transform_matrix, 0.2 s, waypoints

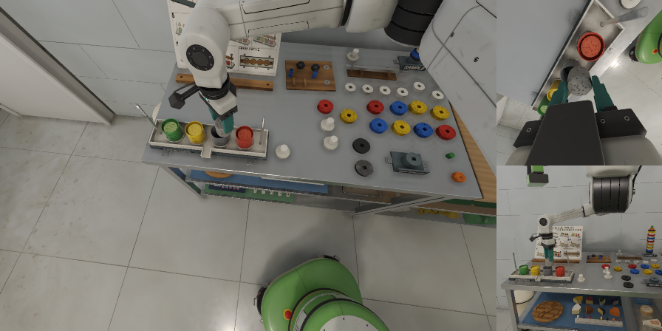R 802 115 145, 0 0 -100, -97 -25 1, 48. Base. Head -24 69. Camera 493 172 583, 33 -15 -93, -41 -91 0
matrix: 0.252 -0.968 -0.005 0.802 -0.968 -0.252 -0.001 0.115 0.000 0.005 -1.000 0.145; gripper: 0.048
base: 0.000 0.000 0.000
head: -0.419 1.200

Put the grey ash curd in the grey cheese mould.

matrix: 0.253 -0.968 0.002 0.820 -0.968 -0.253 0.001 0.128 0.000 -0.002 -1.000 0.134; gripper: 0.044
